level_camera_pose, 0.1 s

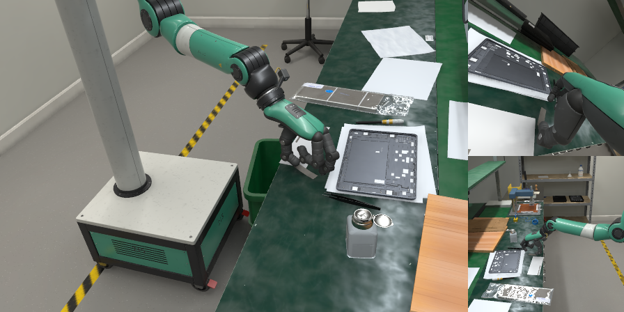R 105 613 799, 4 99 -14, 71 -13 -69, 34, tips 22 21 140, 23 96 142, 8 54 93. Camera 633, -6 57 82, 99 11 0
R526653450504599486571487431034t500500500i500500500m500500500

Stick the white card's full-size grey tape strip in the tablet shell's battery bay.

R527650449503599485568487428035t499499499
